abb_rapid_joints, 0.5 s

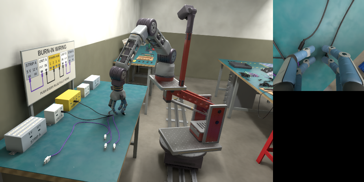R joints -44 53 85 -5 50 -152, 733 412 27, -5 -15 -99, -94 -34 10, 17, tips 18 -17 146, 18 17 147, -18 17 147, -18 -17 147. Torso joints 409. Base. Camera 904 1536 570, -23 -91 -34, -97 22 6
MoveAbsJ [-44.1,53.5,84.8,-5.4,49.7,-152.3], vmax, fine, tool0;
g_MoveTo 17.4;
Set_thumb [18.3,-16.7,146.4];
Set_index [18.4,16.7,146.6];
Set_middle [-18.4,16.8,146.7];
Set_ring [-18.4,-17.0,146.9];
Set_torso [409.4];
Set_base [0.0,0.0,0.0];

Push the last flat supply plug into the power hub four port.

MoveAbsJ [-43.0,57.0,78.8,0.3,61.8,-157.5], vmax, fine, tool0;
g_MoveTo 17.2;
Set_thumb [18.3,-16.9,146.3];
Set_index [18.4,16.8,146.5];
Set_middle [-18.4,17.3,146.7];
Set_ring [-18.4,-17.2,146.8];
